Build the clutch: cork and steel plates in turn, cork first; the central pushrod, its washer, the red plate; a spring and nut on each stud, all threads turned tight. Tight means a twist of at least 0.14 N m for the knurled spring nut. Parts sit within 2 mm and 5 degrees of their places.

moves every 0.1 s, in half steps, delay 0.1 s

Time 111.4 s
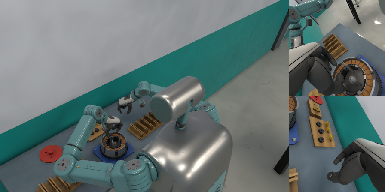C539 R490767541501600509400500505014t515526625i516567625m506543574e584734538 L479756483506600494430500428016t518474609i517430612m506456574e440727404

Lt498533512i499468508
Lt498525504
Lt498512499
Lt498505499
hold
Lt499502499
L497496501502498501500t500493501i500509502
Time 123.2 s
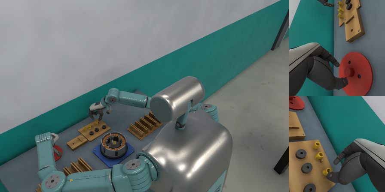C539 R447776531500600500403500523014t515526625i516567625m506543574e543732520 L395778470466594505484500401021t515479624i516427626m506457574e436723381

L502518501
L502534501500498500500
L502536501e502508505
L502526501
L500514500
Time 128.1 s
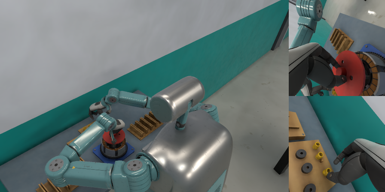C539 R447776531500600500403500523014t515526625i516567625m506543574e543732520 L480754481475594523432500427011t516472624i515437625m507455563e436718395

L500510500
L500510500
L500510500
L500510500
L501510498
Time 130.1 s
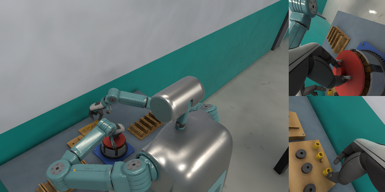C539 R447776531500600500403500523014t515526625i516567625m506543574e543732520 L480762482475594524432501426011t515472624i515436625m507455563e437723393

L497498501482500481500
L497498503478500475500
L497500503478500475500
L496500505478500475500
L496502505477500477500
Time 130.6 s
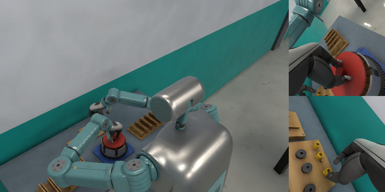C539 R447776531500600500403500523014t515526625i516567625m506543574e543732520 L480762482491599509432501426011t515472624i515436625m507455563e437722397

L496504505479500478500
L497504503482500481500
L499502502488500488500
hold
hold
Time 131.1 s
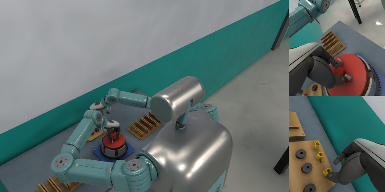C539 R447776531500600500403500523014t515526625i516567625m506543574e543732520 L479763482509599492432500426011t515472624i515436625m507455563e438723402

L501500498502500501500
L502504496507500505500
L503506497509500510500
L503508497508500508500
L503506499503500503500
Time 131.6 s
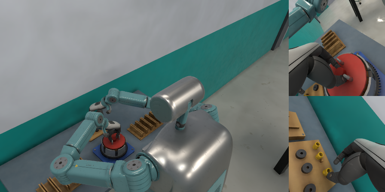C539 R447776531500600500403500523014t515526625i516567625m506543574e543732520 L480764482505600496432500426011t515472624i515436625m507455563e438723401

L500508500
L500506500
L500504500
hold
hold
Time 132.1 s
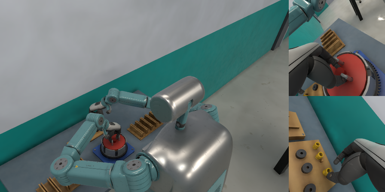C539 R447776531500600500403500523014t515526625i516567625m506543574e543732520 L480766482504600497432500426011t515472624i515436625m507455563e438724400

hold
Lt501493499i501506499
Lt501500500i500501500
Lt500501500i500499500
L500500500t500502500i500499500
Lt500502500i500498500
Lt500503500i500497500
Lt500504500i500494500m500501504
Lm500502507
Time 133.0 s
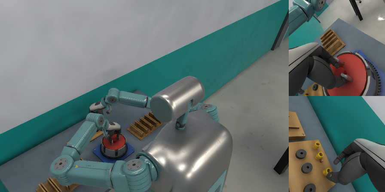C539 R447776531500600500403500523014t515526625i516567625m506543574e543732520 L480766482504600497432500426016t515475625i515433626m507455563e438724400

Lt500502500m500502508
Lm499500506
Lm499499505
hold
R502508501 L500486500
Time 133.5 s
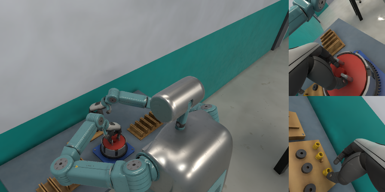C539 R447776531500600500403500523014t515526625i516567625m506543574e543732520 L480766482504600497432500426020t515478625i515428626m506457572e438724400

R502524501 L500462500
R504532502 L500448500m500500501
R502526501 L501450498e493470506
R502518501 L500464500
L500484500
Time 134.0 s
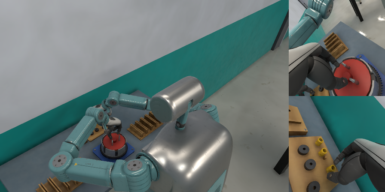C539 R448781531500600500403500523014t515526625i516567625m506543574e543734519 L480755482504600497432500426021t515478625i515428626m506457574e437719401

hold
hold
Rt501507500i500496500 L500500500
hold
Ri500496500
Rt500505500i500495500
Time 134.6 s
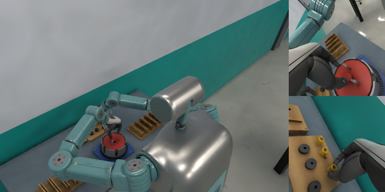C539 R448782531500600500403500523007t515532625i516564625m506543574e543734519 L480755482504600497432500426021t515478625i515428626m506457574e437718401

Rt500505500
Rt500501500i500499500
Rt500504498i500497498m500500499
Rm500500497
Rt500506498i501494499 L492490492499494502500
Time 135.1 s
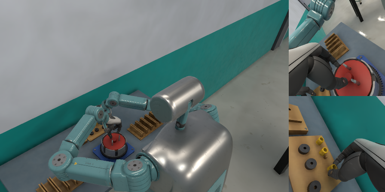C539 R448782531500600500403500523005t516533625i515563626m506543574e543734519 L480755482504600497432500426021t515478625i515428626m506457574e437718401

Rm500500497 L478474475500480504500
R501486498m500500497 L465468461501470507500
R500462496 L456474450500466509500
R511444481 L453480447500466509500
R525438452 L452484446500464509500
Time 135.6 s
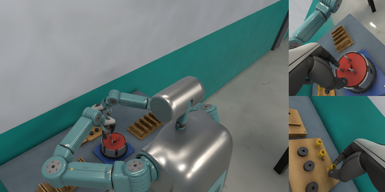C539 R448777530500600500403500523004t515534624i516562626m506544569e543733520 L472749473499600497451497413021t515478625i515428626m506457574e434714391

R537442431 L452486446500464509500
R543448421 L452486446500464509500
R545452417 L452488446500464509500
R545454417e510500507 L451490448500464511500
R546458415e503498503 L449490447500466511500
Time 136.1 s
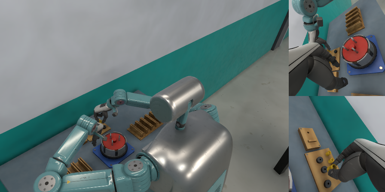C539 R458762511499600501403499523004t515534624i516562626m506544569e549735524 L458745459491600497483495402021t515478625i515428626m506457574e434710372

R546460415 L450490445500466509500
R547464413 L452490446500464509500
R546464411 L452492446500464509500
R545468413e479474497 L452492446500464509500
R543474416e478448510 L450492445500464509500
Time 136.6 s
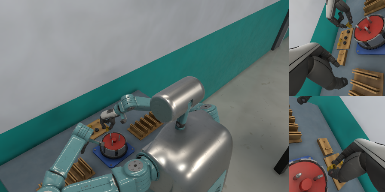C539 R470752488499600500403499523004t515534624i516562626m506544569e548735522 L444742444484599494516496401021t515478625i515428626m506457574e438706355

R537490431e482448512 L449492447500464511500
R528510451e488474503 L451492448500464511500
R517516472 L454494449500466509500
L458494456501470507500
R499502497 L471496467499480506500
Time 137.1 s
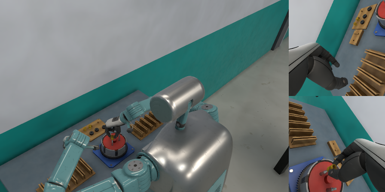C539 R478751475500600501403499523004t515534624i516562626m506544569e545727524 L432741431479597489544499410021t515478625i515428626m506457574e444703343

L485498485498490504500
hold
hold
hold
R504512502502500505500
